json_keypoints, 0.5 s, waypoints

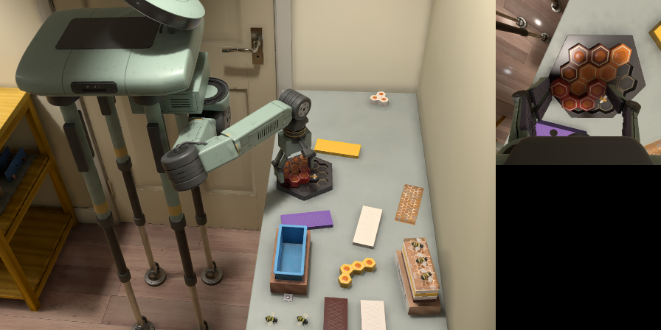R 484 -99 48, 0 -1 -100, 88 48 0, 93. Base. Camera 506 -1365 1242, -9 73 -68, 100 7 -6
{"arm": {"points": [483.7, -98.7, 167.7, 434.3, -126.6, 47.8, 533.2, -72.0, 47.6]}, "base": [0.0, 0.0, 0.000]}

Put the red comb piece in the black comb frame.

{"arm": {"points": [483.8, -98.7, 156.8, 436.8, -125.4, 36.9, 531.1, -73.4, 36.7]}, "base": [-0.2, -0.2, 0.000]}
